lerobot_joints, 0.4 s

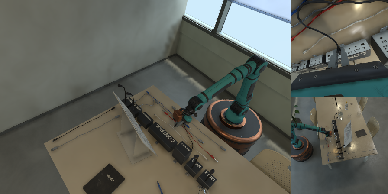R joints 3 13 100 -4 37 6, 879 -54 839, 50 -7 -86, 12 99 -1, 10. Base. Camera 1573 468 1929, -42 -57 -71, -84 53 7
{"j1.pos": 3.1, "j2.pos": 13.4, "j3.pos": 99.5, "j4.pos": -4.0, "j5.pos": 36.7, "j6.pos": 6.1, "grip.pos": 9, "forward.pos": 0.0, "left.pos": 0.0, "turn_left.pos": 0.0}

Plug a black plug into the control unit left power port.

{"j1.pos": 1.3, "j2.pos": 17.0, "j3.pos": 99.2, "j4.pos": 8.3, "j5.pos": 34.0, "j6.pos": -15.3, "grip.pos": 0, "forward.pos": 0.0, "left.pos": 0.0, "turn_left.pos": 0.0}
